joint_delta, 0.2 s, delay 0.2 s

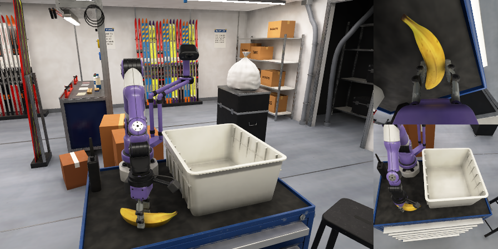R joints 49 23 119 0 39 -68, 187 -219 24, 0 0 -100, 31 -95 0, 37. Camera 558 -674 491, -44 84 -32, 89 46 0

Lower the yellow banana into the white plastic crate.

R503469498500533498497
